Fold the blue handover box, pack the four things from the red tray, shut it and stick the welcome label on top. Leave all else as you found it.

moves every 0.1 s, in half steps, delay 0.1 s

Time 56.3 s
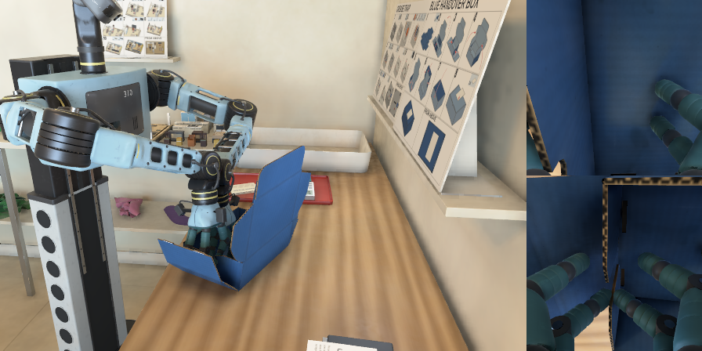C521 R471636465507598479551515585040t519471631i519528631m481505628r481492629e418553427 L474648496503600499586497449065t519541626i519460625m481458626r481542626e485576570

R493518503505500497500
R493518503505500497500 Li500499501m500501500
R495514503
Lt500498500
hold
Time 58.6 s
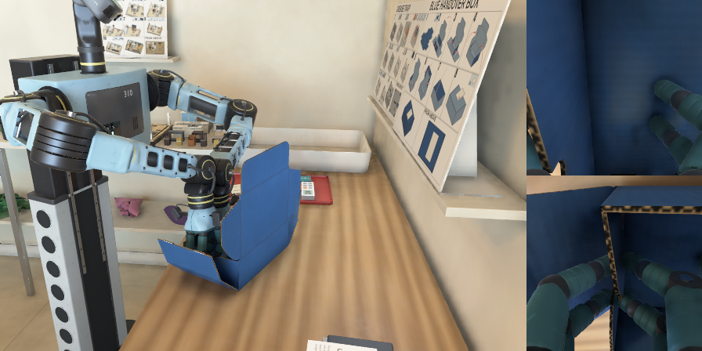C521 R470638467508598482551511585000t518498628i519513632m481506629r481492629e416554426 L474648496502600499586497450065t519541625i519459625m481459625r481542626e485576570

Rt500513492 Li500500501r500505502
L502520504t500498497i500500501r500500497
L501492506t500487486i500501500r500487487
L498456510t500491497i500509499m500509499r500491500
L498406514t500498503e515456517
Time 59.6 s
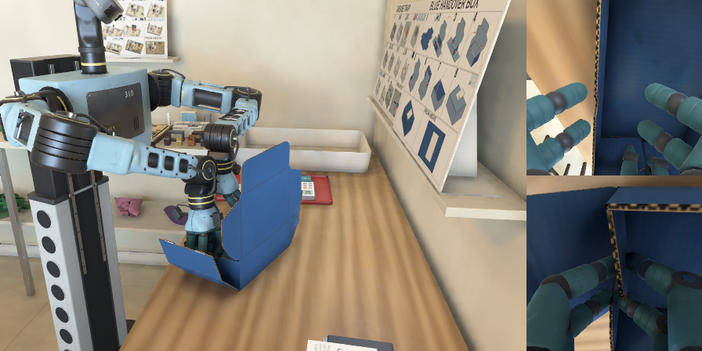C521 R470638466508598483551511585000t518501626i519516632m481505628r481492629e416554426 L477625503499600501592501461044t518531618i519472618m481471618r481529619e488565578

L578414589502414514500t500496496i500501497r500497495e499468591
L577434583501412515500t500494498i500509496m500509497r500491497e494478580
L576460572498412514500t500499499i500501499m500501498r500499498e489490576
L575480564496412515500t500496498i500506498m500506498r500494498e487498566
L575494560493412514500t500502499i500497500m500498499r500502499e484500565
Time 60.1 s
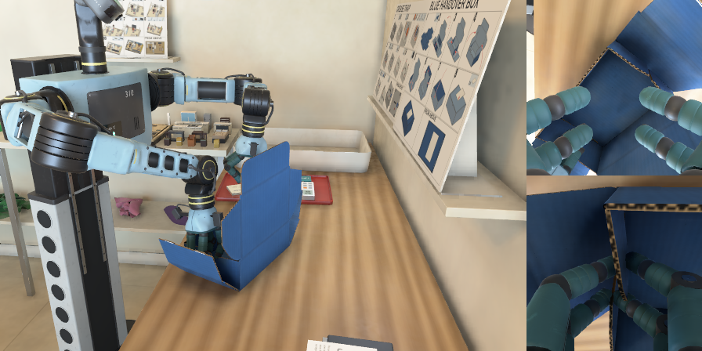C521 R470638466508598482551511585000t518501626i519516632m481505628r481492629e416554426 L493608520489599497597512521034t519526612i519475611m481475612r481525613e488559598

Re504500503 L572498559492412515500t500502500m500498500
L572498559492412515500e482504555
L572498559492414515500
L571514575478436524500
L570530593460462532500
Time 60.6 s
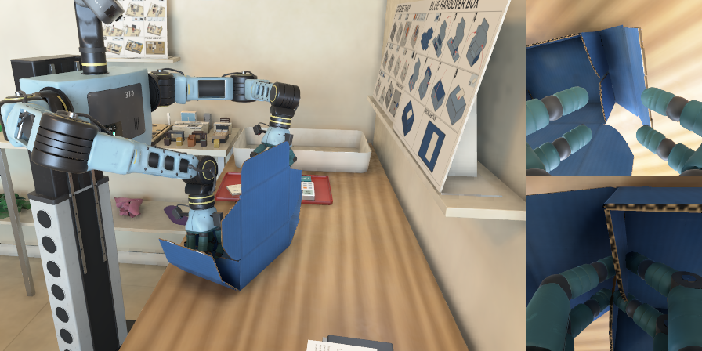C521 R470638466508598482551511585000t518501626i519516632m481505628r481492629e416554426 L509607533484597482562524575038t519527612i519473611m481473612r481527612e484560611

L561558597447484534500
L548582583446494530500
L528604549454498524500
L506612513463500520500
L484600475476500514500e503546474
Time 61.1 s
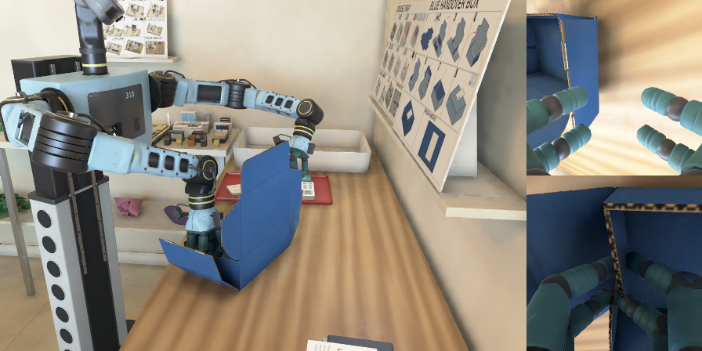C521 R470638467508598482551511585000t518501626i519516632m481505628r481492629e416555426 L521617548469582451540558571038t519527612i519473611m481473612r481527612e477568622

L467578449486500507500e505536473
L458550434e502520481
L453528429
L454508426
L457496427
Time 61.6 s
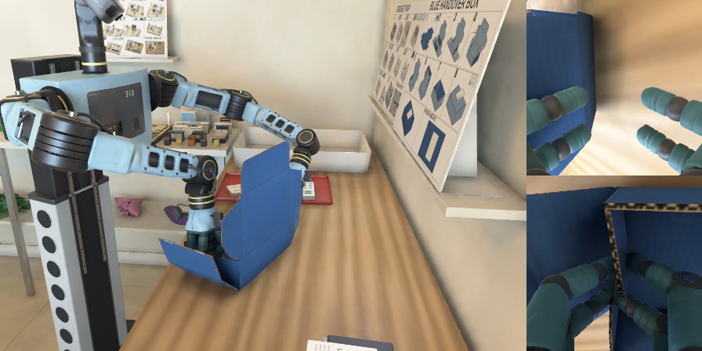C521 R470638466508598482551511585000t518501626i519516632m481505628r481492629e416554426 L516635540463570440535571561038t519527612i519473611m481473612r481527612e478575618

L457488427
L458486429
L458484434
L459486436
L461490436504500498500e514496473
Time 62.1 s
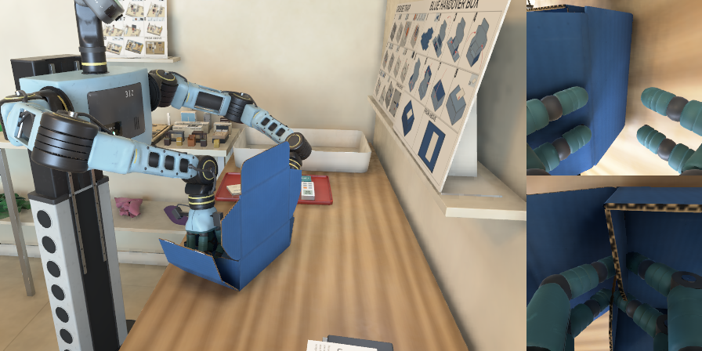C521 R470638466508598482551511585000t518501626i519516632m481505628r481492629e416554426 L508634526463571440535571562038t519527612i519473611m481473612r481527612e479577615

L463494440509500496500
L469500453528500485500i500499501m500498501
Rt500498501m500494497 L476508467551500472500
Rt500497502m500491496 L486520480567502459500m500496503
Rt501497502m500488494 L493530490574500456500
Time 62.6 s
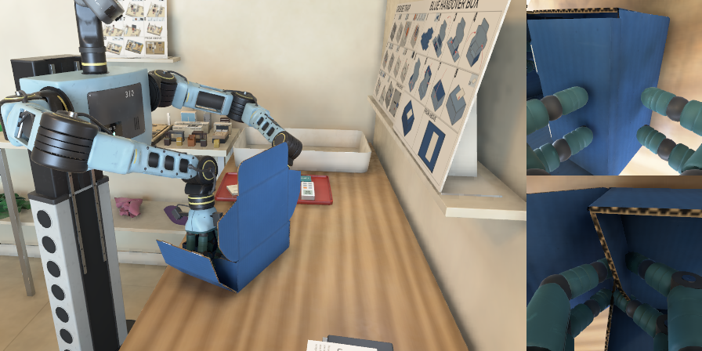C521 R470638466508598482551511585000t518500627i519516632m481506628r481492629e416554426 L500633514468581450540559570038t519527612i519473612m481474610r481527612e483574608

Rt501501501i500493498 L501538497569500459500m500497502
Rt501505499i500495499m500487493r500514493 L504542503560500463500e518478412
Rt500509497i500497499 L504534505541500474500e510486433
hold
Lm500499500
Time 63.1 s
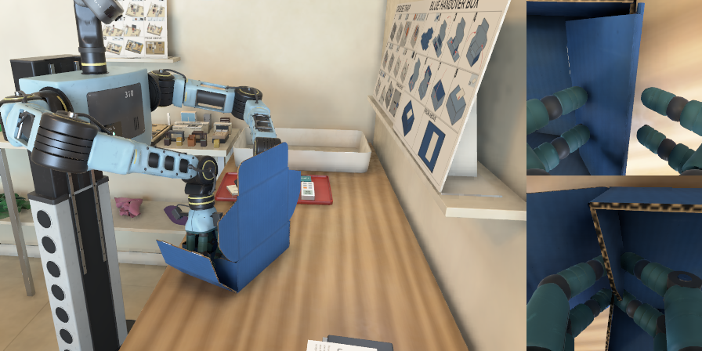C521 R470638466508598482551511585000t519496630i519512632m481506628r481492629e416554426 L500640513492599489550513586039t519527612i519472612m481472612r481527612e488568591

hold
Rm500494497
Rm500490496
Rm500488495 Lt500499499r500500499
L499504503502500499500t500497498m500499500r500497498
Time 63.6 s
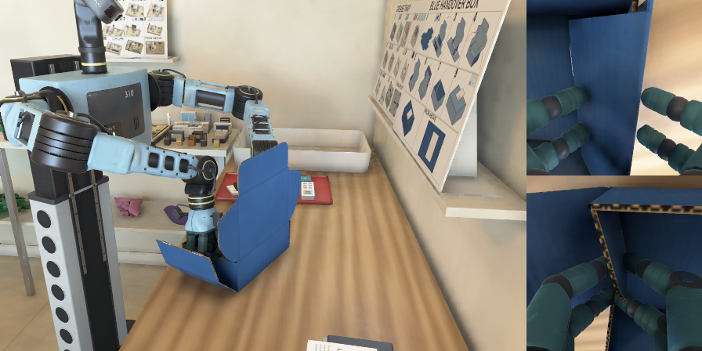C521 R470638466508598482551511585000t519499629i519514632m481506629r481492629e416554426 L501641514496600495550506586039t519527612i519472612m481472613r481527612e488568589

Rm500487493 L499508503m500499500
Rm500487493 L500512504504500498500t500497498m500500501r500497498
L500514504504500498500t500497499m500500501r500497499
L500514504504500498500t500496499m500500501r500496499
L500514504504500498500t500495500m500500499r500495500
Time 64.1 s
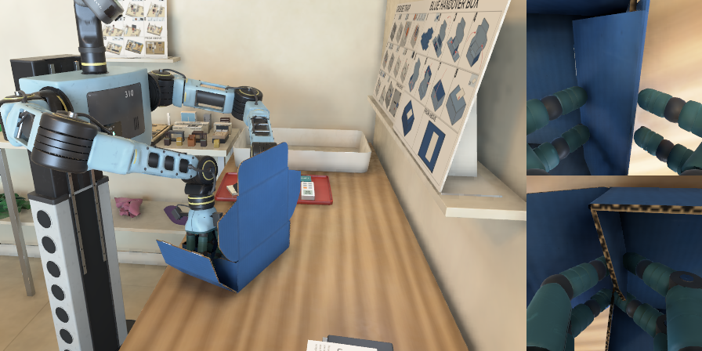C521 R470638466508598482551511585000t519499629i519514632m481506629r481492629e416554426 L501643514497600497550504587035t519524609i519472612m481471613r481524609e488568588

L500514504504500498500t500495500m500500499r500495500
L503514505503500496500t500495500m500501500r500495500
L503516505505500496500t500495500m500499501r500495500
L503514507t500497500m500499501r500495500
L501514506505500497500t500501500r500495500
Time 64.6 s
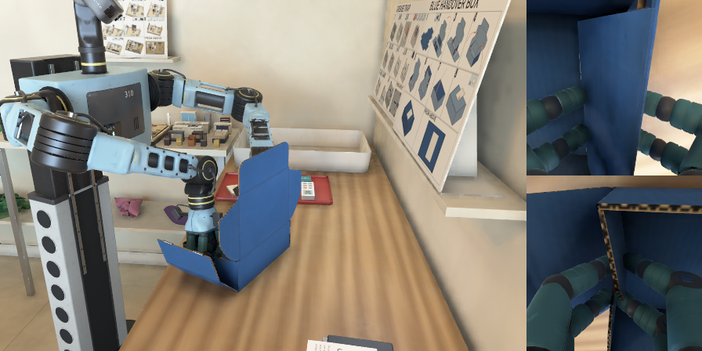C521 R470638466508598482551511585000t519499629i519514632m481506629r481492629e416554426 L501646515498600499550501587028t519517609i519472612m481472612r481517609e488569587

L501514506r500495500
L503514507505500497500t500497498i500505498m500505498r500497497
L503514507t500491495i500514493m500515493r500490492
L504514509505500497500t500487491i500522487m500522487r500485486
L504512509505500497500t500489492i500521487m500522487r500485487
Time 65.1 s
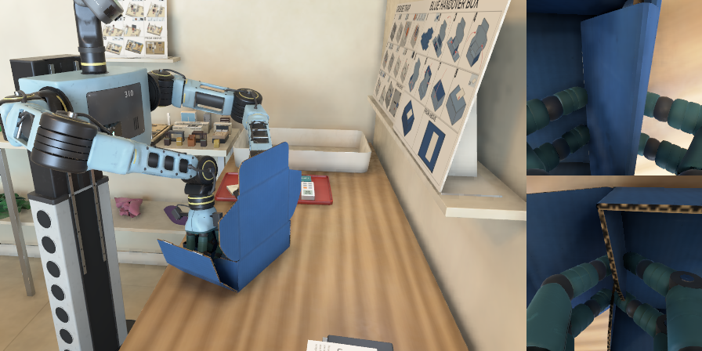C521 R470638466508598482551511585000t519499629i519514632m481506629r481492629e416554426 L502648516500600502550498586023t519514607i519475611m481474611r481512607e488570586

L503508505t500493495i500516490m500517490r500488492
Lt500495497i500511493m500513492r500491496
Lt500496497
hold
hold
L498506501505500497500t500497498i500509494m500510493r500494497
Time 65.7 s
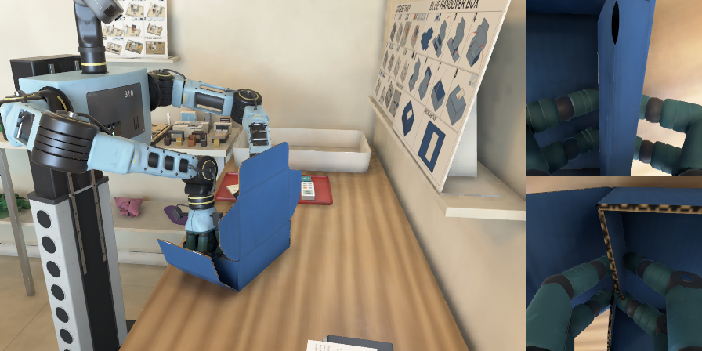C521 R470638466508598482551511585000t519499629i519514632m481506629r481492629e416554426 L503649517502600505550495586008t519508605i519484608m481482609r481507603e488570585

L499508503510500493500t500499499i500506496m500508495r500496499
L499514503510500493500i500505497m500506496r500497500
L498520501507500497500t500501500i500503498m500504497r500498501
L498528501i500502499r500499502
L497534499t500499500i500504495m500504495r500496499
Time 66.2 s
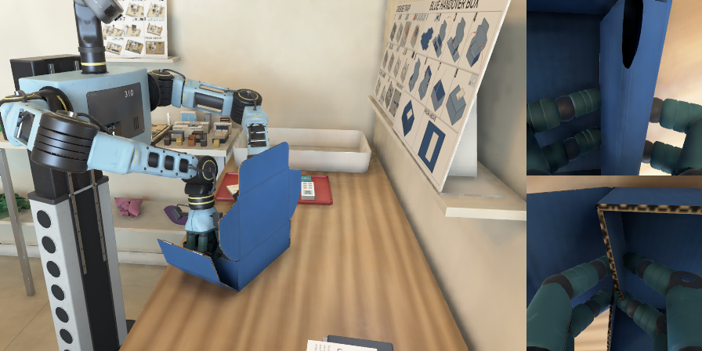C521 R470638466508598482551511585000t519499629i519514632m481506629r481492629e416554426 L503650517505599510549489586007t519508605i519484608m481483609r481506604e488570583

L498534501t500493499m500504495r500492497
Lm500503496r500492497
Li500501498r500492498
Lt500496499
R502502499 L502502499500500500500
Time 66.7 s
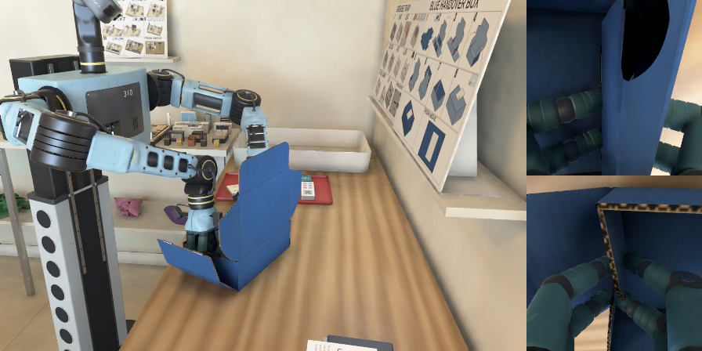C521 R470638466508598482551511585000t519499629i519514632m481506629r481492629e417554426 L503650517506599510549488586005t519506606i519485606m481484606r481505605e488571583

Lm500503498
hold
hold
hold
L494520496501502502500
L491534495t500498500i500502499m500502498r500497499
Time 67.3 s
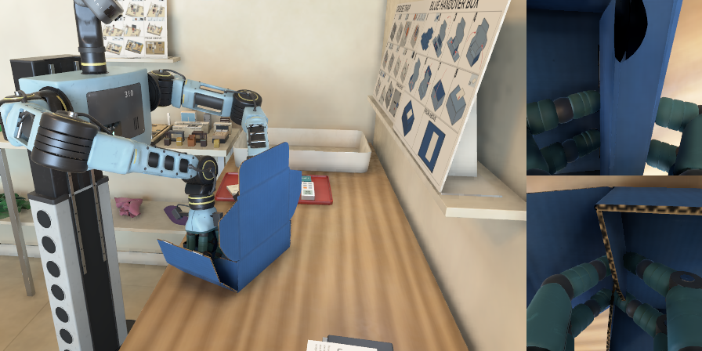C521 R470638466508598482551511585000t519499629i519514632m481506628r481492629e416554426 L504650517506599510549488586005t519505606i519484606m481483607r481504605e488570583

L489536496503502501500t500499500i500501500m500501499
Li500499501m500499500r500498501
Lt500500501i500498501r500499501
L502502499500500500500m500499501
hold
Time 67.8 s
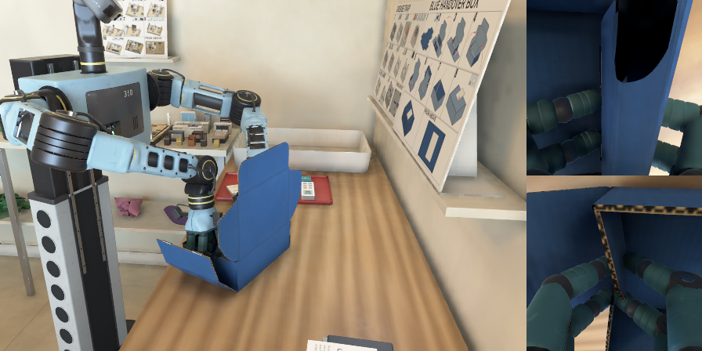C521 R470638466508598482551511585000t519499629i519515632m481506628r481492629e417554426 L503651517506599510550488586007t519507607i519483606m481482606r481505606e488571582

L504502500t500497499i500501500r500497499
Lt500497499m500501499r500496499
Lm500502499
Rt500488502i500516500m500519503r500491501 Lt500497499i500502499m500503498r500496498
Rt500464502i500519499m500528503r500475502 Lt500496498i500504498m500505497r500494496
Rt500469501i500511498m500520502r500481501 L499506498i500505498
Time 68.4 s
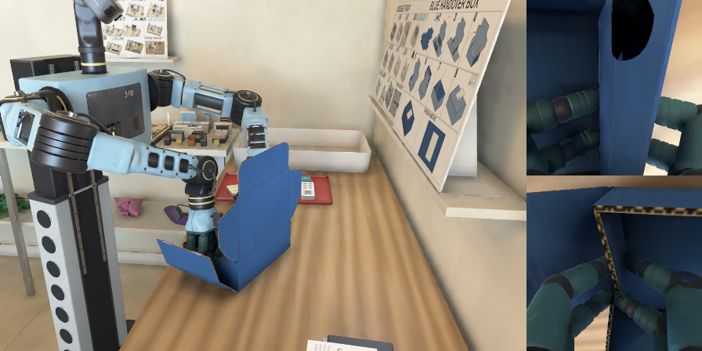C521 R470638466508598482551511585001t519498629i519516632m481507629r481491629e416554426 L504650517506599510550488586006t519505608i519483607m481482607r481504607e488571583

Rt500480500i500502498m500510500r500488500 Lm500505497
Rt500484499i500515499m500518499r500480499 L499508498
Rt500496490i500502483m500503483r500496483 Li500504498
R500496500t500505482i500500482m500500482r500500482 L500510500
R500486500t500510483i500494483m500494483
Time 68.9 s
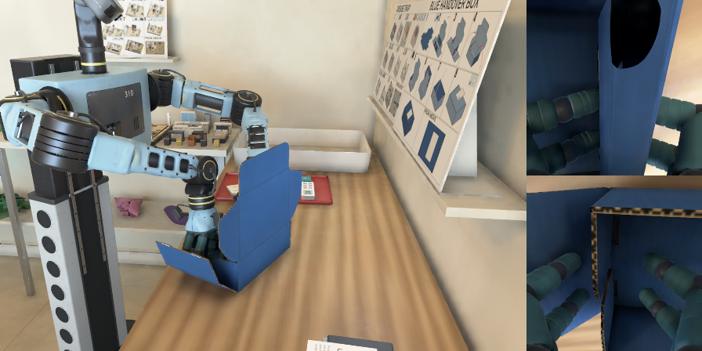C521 R470638466508598482551511585056t519462630i519534629m481534629r481466629e417554426 L504650517507599510550488586005t519505608i519484607m481483607r481504607e488571583

R500468500t500502496i500504500m500504500r500496500
R500436500t500498499i500501498m500501498r500499498
R499408494505500502500t500500499i500498499m500499499r500502499
R501394478525504510500t500506496i500491495m500491495r500509495
R494392454542506513500t500508495i500488494m500488494r500512494
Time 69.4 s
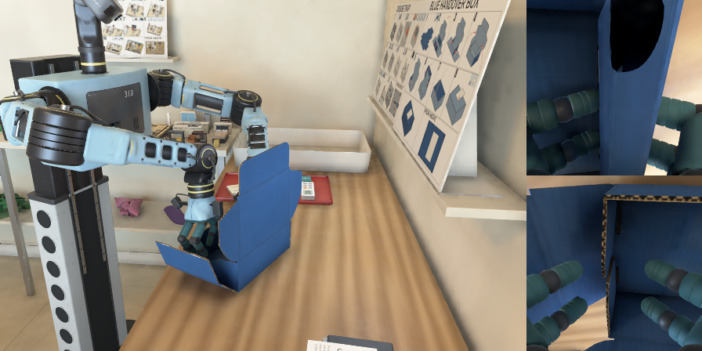C521 R470629466508598483551511585045t518469616i519531616m481531616r481469616e414550425 L504650517506599510550488586005t519505608i519484607m481483607r481504607e488571583

R477396429551504505500t500499500i500501500m500501500r500499500e388488436
R456410408552500489500t500501499i500499499m500499499r500501499e350500429
R435440387551500476500t500498500i500505500m500505500r500495500e317520436
R424480377553500471500e302540454
R426524380557500466500t500499499e317550478
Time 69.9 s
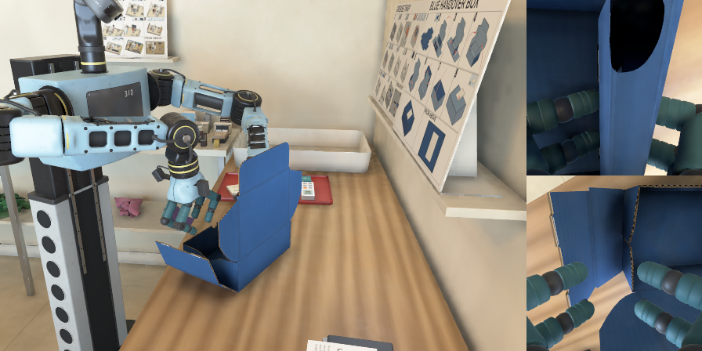C521 R466610454508599512552485584036t519473613i519525613m481525613r481475613e389548412 L504650517506599510550488586005t519505608i519484607m481483607r481504607e488571583

R436560397559500466500
R453592425553500466500
R474610455544502471500
R500616496532502478500
R516602525522502485500
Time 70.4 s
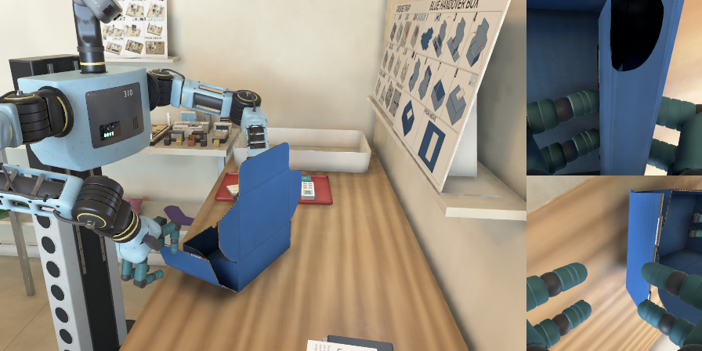C521 R453618434530581551542441569038t518473612i519527612m481528612r481472612e361558410 L504650517506599510550488586005t519505608i519484607m481483607r481504607e488571583

R517568532
R509532520
hold
hold
R502500504500500500500
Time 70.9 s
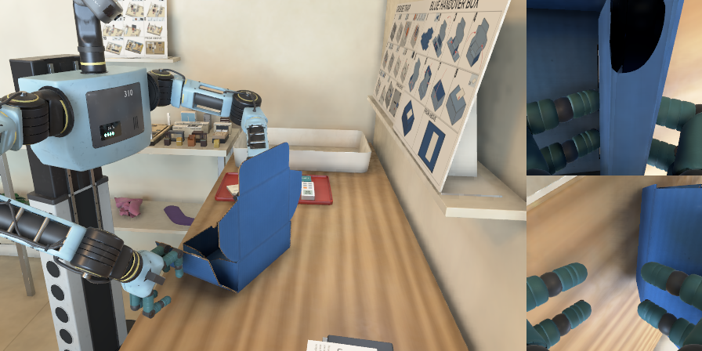C521 R454634436537571560537429560038t518473612i519527612m481528612r481472612e365562410 L504650517507599510550488586005t519505608i519484606m481483607r481504607e488571583

hold
hold
R511500519
R526502541
R538504562e541502498
R544502570
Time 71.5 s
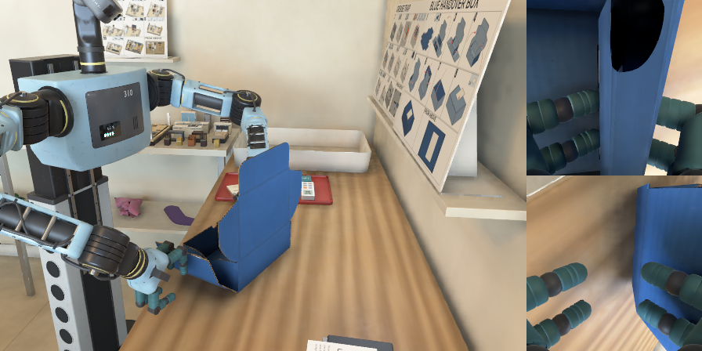C521 R457634440537571560537429560038t518473612i519527612m481528612r481472612e367563410 L504650517506599510550488586005t519505608i519484606m481483607r481504607e488571583

R543496573
R543490573
R541486569
R541486567
R539488564498500501500e554492506
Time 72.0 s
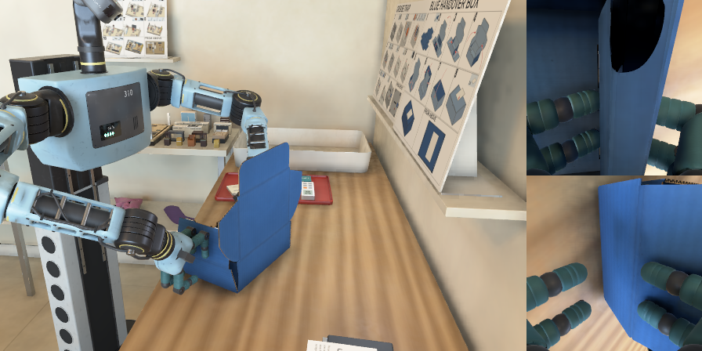C521 R466633455537571560537429560038t518473612i519527612m481527612r481472612e376563410 L504650517507599510550488586005t519505608i519484606m481483607r481504607e488571583

R538492562495500503500
R533494555485500509500
R526500545473500517500
R518506534461500525500m500502501
R512510521450500530500i500501501
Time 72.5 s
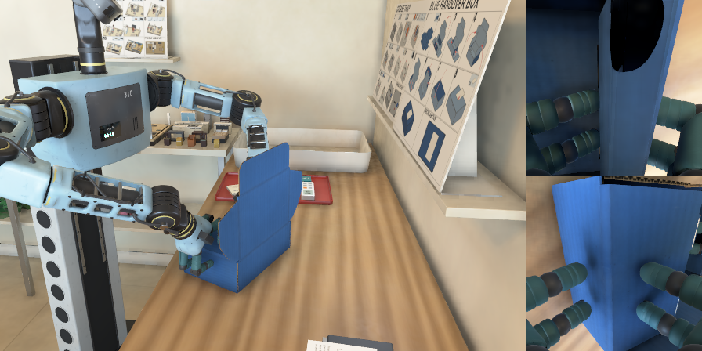C521 R473632467532579553542438567038t518473612i519527611m481527611r481472612e389560411 L504650517506599510550488586005t519505608i519484606m481483607r481504607e488571583

R507518510443500534500i500501501
R504526505439500535500e608444560
R503536501443500534500m500502501e605458568
R501544497448500531500
R501538497462500522500
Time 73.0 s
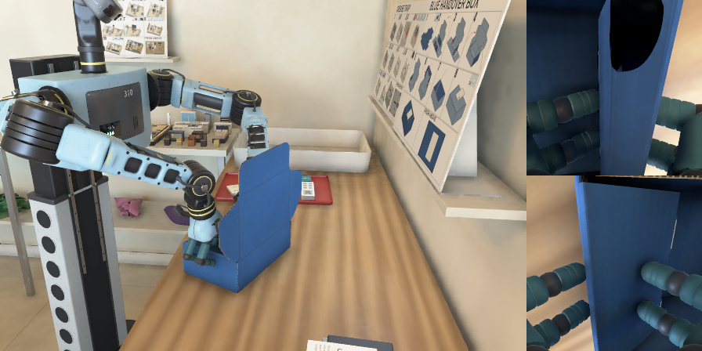C521 R474637468511598518551480583039t518473612i519528612m481527612r481472612e409548421 L504650517506599510550488586005t519505608i519484606m481483607r481504607e488571582

hold
Rm500501501
R499504498496500502500
R499502498
Rt500499501 Lt500497497i500503499m500504498r500494495
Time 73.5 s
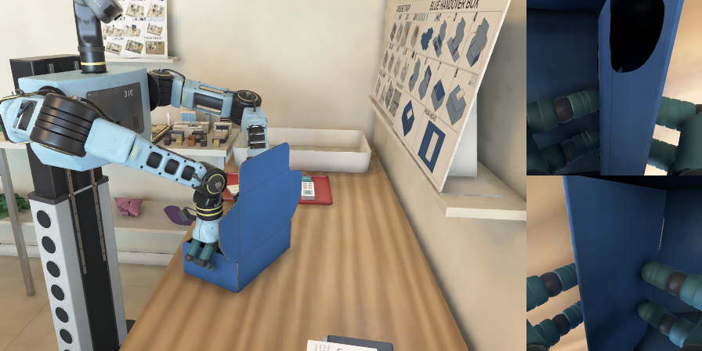C521 R474641467503600505552494585039t518473612i519528612m481528612r481472612e417547427 L504650517507599510550488586005t519505608i519484606m481483607r481504607e488571582

hold
R500504500t500503498r500503498
R499508498498500501500t500503498
R496512497496500502500t500503498r500503498
R496514497i500495498m500495498r500503499
R496516497496500502500t500507497i500486493m500486493r500511495
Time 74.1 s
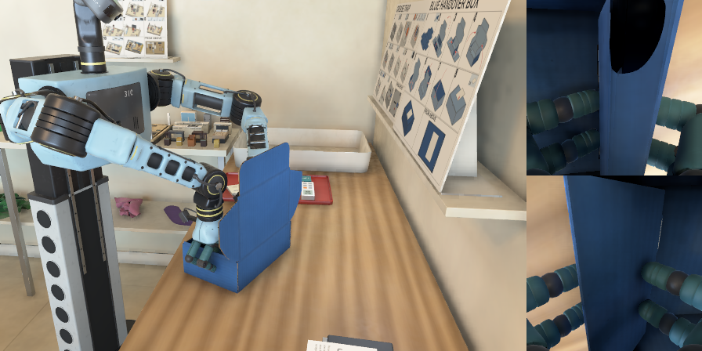C521 R473642467503600504552496585037t518474610i519528612m481528613r481474610e418548428 L504650517507599510550488586005t519505607i519484607m481483607r481504607e488571582

R497516499497500504500t500508496i500484492m500484492r500513494
R499516498497500504500t500507497i500488495m500488495
R500516500496500502500t500510495i500490494m500490494r500514493
R500516500496500502500e506518504
R499518498495500503500i500491495r500513494e502524499
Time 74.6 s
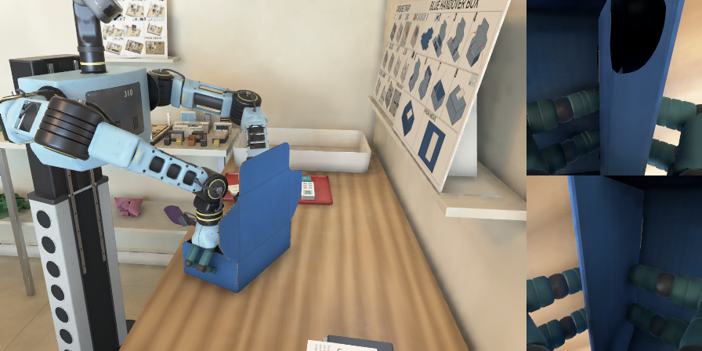C521 R473644466501600502553498585020t518480607i519517607m481517608r481481607e419549429 L504650517507599510550488586005t519505607i519484607m481483607r481504607e488571583

R500518500t500507496i500491495m500492495
R500520500497500504500i500491494m500491494r500510496
R500520500497500504500i500491494
R497522499495498504500t500505496i500491493m500491493r500509497
R497522499t500505496
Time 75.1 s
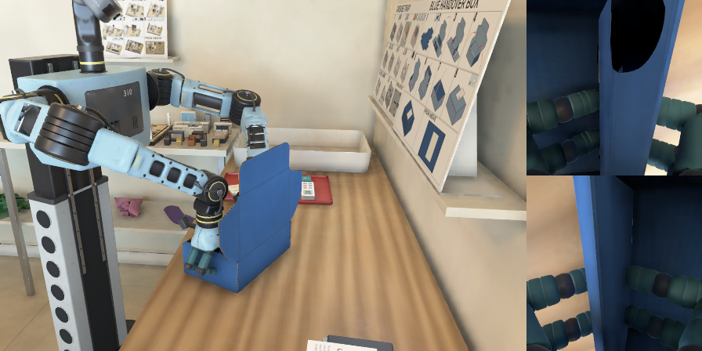C521 R472646465499600499553501585012t518485606i519513605m481514606r481486603e419552428 L504650517506599510550488586005t519505607i519484607m481483607r481504607e488571582

R496522497495498504500i500492495r500510496
R499520498t500505496
Rt500505495i500494498m500495498r500510496
R500514500i500494497m500494497
Rr500509496
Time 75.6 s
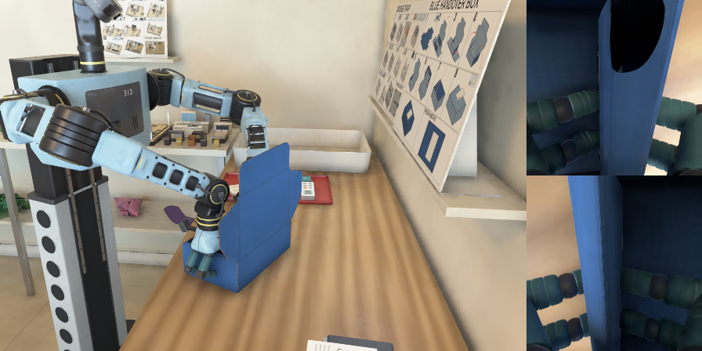C521 R472648464498600496553505585005t518488606i519509602m481510602r481489602e420552429 L504650517507599510550488586005t519505607i519484607m481483607r481504607e488571582

hold
hold
R501514502t500503497i500497499m500497499r500507498
R501516502502498499500t500501497i500499500m500499500r500505499
R501522502t500500498i500500501m500500501r500503500
R501528502t500500499i500501502m500501502r500502501
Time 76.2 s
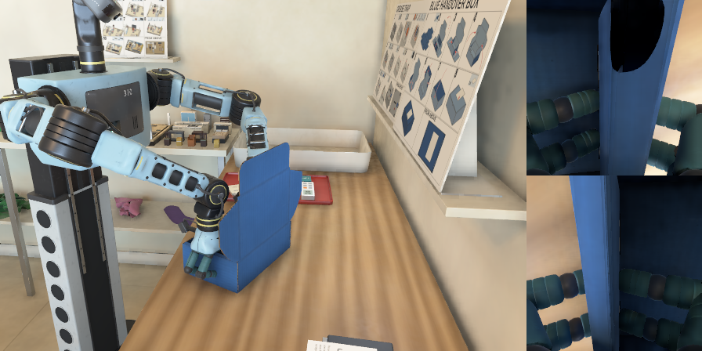C521 R472648464498600496553504585005t518488606i519509602m481509602r481489602e420553429 L504650517506599510550488586005t519505607i519484607m481483607r481504607e488571582

R501532502t500500499i500501502m500502502
R499530503t500500499i500501502r500502501
R499530503r500501501
Rt500500499i500501501m500501501
Rt500504498i500497500m500497500r500506500
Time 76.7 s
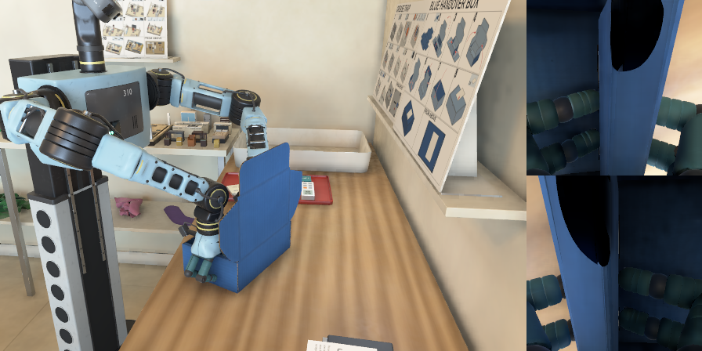C521 R472651464499600496553504585008t518486606i519510604m481511603r481488603e420554429 L504650517506599510550488586005t519505607i519484607m481483607r481504607e488571582

Rt500505499
hold
Rt500503499m500498500
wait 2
R499528503t500501500i500500501m500500501r500504501
R499530503i500501501m500501501r500503501
Rt500500501i500502502m500502502r500502502
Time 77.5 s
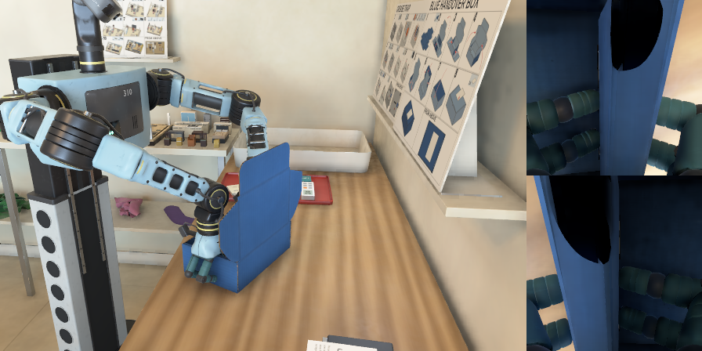C521 R472651464499600496553504585005t519488606i519509604m481510604r481488604e420554430 L504650517506599510550488586005t519505607i519484607m481483607r481504607e488571582

R498530501m500503502r500501502
Rt500500501i500502502
hold
L499510498t500497499r500494495
Rm500501501
Ri500501500r500501500
Rt500499500
R498520501503500501500m500501500 L498506496497502504500
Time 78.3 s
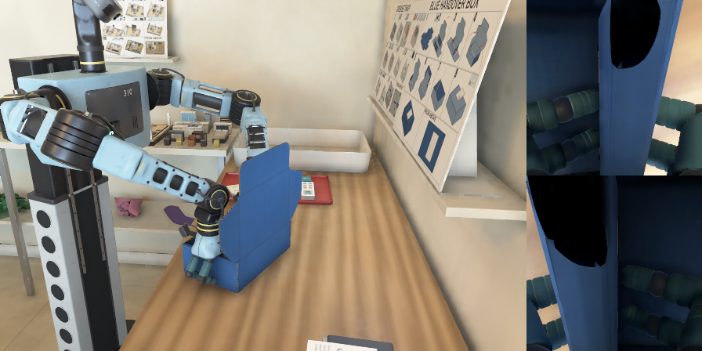C521 R472651464499600496553504585009t519487608i519512607m481513607r481487607e420555430 L504650517506599510550488586005t519505608i519484607m481483607r481504607e488571582

R497506499504500500500 L499498494490504507500
R501492497505500497500t500501500 L500490491485504509500
R506482495505498497500 L503484488483502510500
R521476488505494497500 L509480487486498509500
R542480482504488498500t500502499m500499500r500503499e512500512 L517484485491490504500
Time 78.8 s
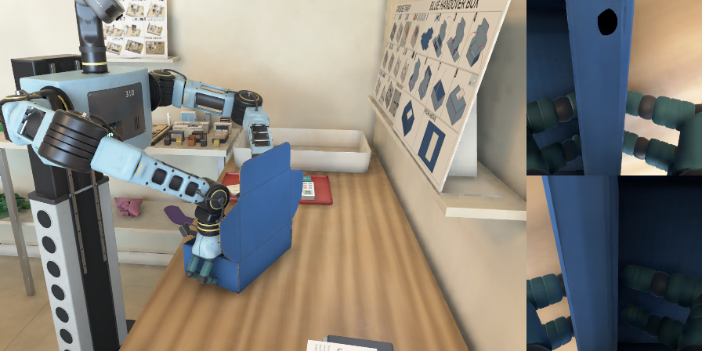C521 R473650464499600499553502585011t519486608i519513607m481514607r481486608e419554428 L504650516502600504551496586005t519505608i519483607m481483607r481504607e488571585

R560486476501484497500 L528490485496486502500i500505497
R571494473499482498500i500499500 L534496484497482499500
R562496477500484500500r500504498 L531496485499486498500
R538498487 L515498491499490498500
L505496496
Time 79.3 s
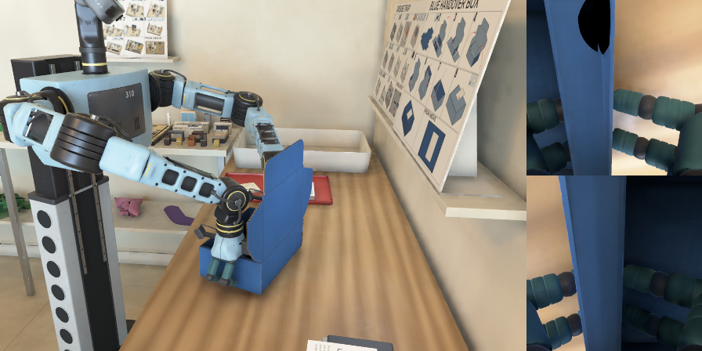C521 R485648458499600500543500590010t519486608i519512607m481513607r481486608e422556431 L511648513499600501542500591005t519504608i519483607m481483607r481504607e488571583

hold
hold
hold
B500500501
B501499510
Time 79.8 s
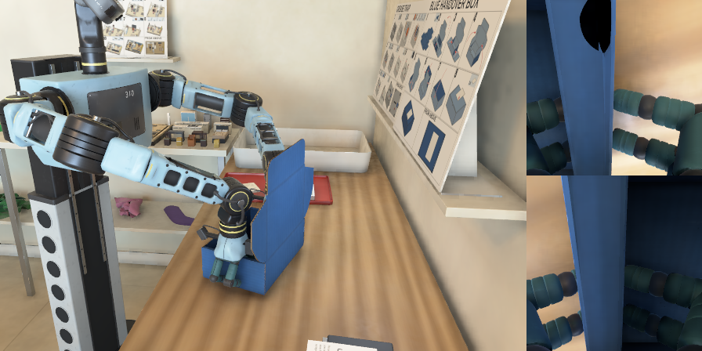C521 R486647457499600500542500591009t519486608i519512607m481513607r481486608e423557432 L511647513500600500541500591005t519504608i519483607m481483607r481504607e488571583

B504496526
B507494543
B508492556
B509491563
B510491565
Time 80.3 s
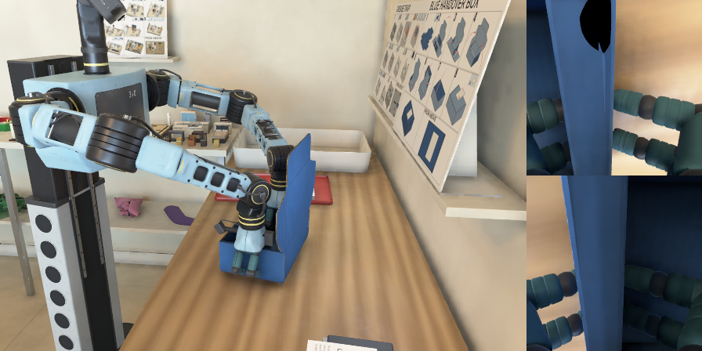C521 R496648467499600500531500595009t519486608i519512607m481513607r481486608e436557435 L515648525500600501530500595005t519504608i519483607m481483607r481504607e483571591

B509492560
B507493549
R497496504 L496498497 B505495534
B503498516
hold
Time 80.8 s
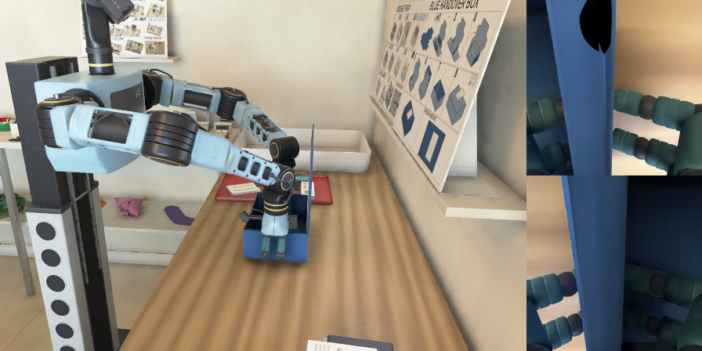C521 R510648486499600500512500599009t519486608i519512607m481513607r481486608e457557442 L517648546500600500511500599005t519504608i519483607m481483607r481504607e473571605

hold
hold
hold
R496508506501500497500 L496508495500502500500
R493518508 L492516497
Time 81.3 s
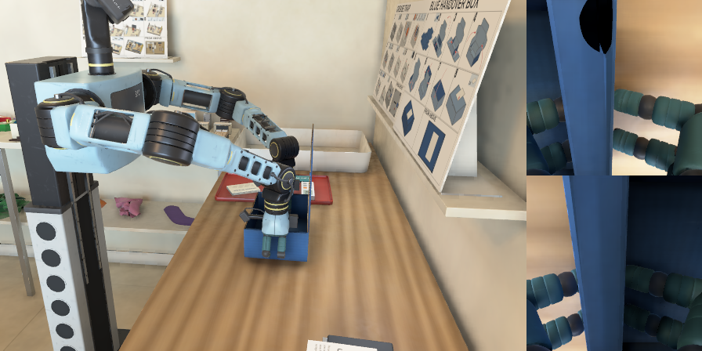C521 R510647486500600500512500599009t519486608i519512607m481513607r481486608e458557442 L517648547500600500511500599005t519504608i519483607m481483607r481504607e473571606

R493524508 L491520495499502498500
R494520505 L494518496
R497512504 L496512495
Rt500501500
Li500505497r500495497
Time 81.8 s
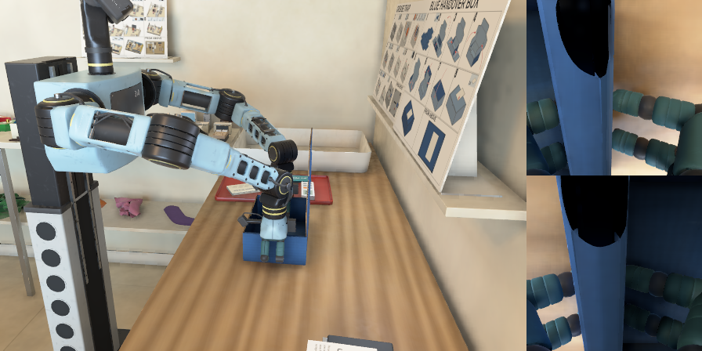C521 R510651486501600500512500599009t519486608i519512607m481513607r481486608e458558443 L516651547500600500511500599004t519504608i519484607m481483607r481504607e473573606

R498508505
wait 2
Rr500502499 Lt500499499i500502498m500502499r500497498
Rt500500499r500501500 Lt500499500i500500501m500500501r500499500
Rt500498500i500502500m500502500r500498500 Lt500502500i500498500m500498500r500502500
Rt500496500i500505500m500505500r500496500 Lt500504500i500496500m500496500r500504500
Rt500492501i500509501m500508501r500492501 Lt500515500i500491502m500491503r500515500
Rt500492501r500492501 Lt500516500i500491504m500491504r500520501
Rt500495501i500506502m500506502r500494501 Lt500515501i500494502m500495502
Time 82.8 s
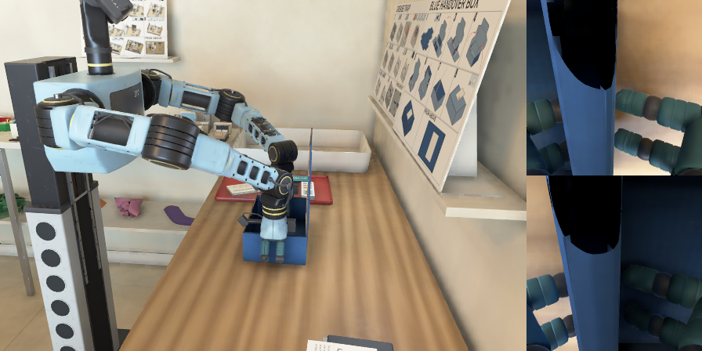C521 R510651487501600501512499599017t519482608i519516607m481517607r481482608e458559443 L516651546500600499512501599013t519510608i519480607m481479608r481509607e473573605

Ri500504501r500498500 Lt500506501i500499500m500500499r500508501
Li500503499m500503499r500501501
Rt500501500
hold
Li500501500
hold
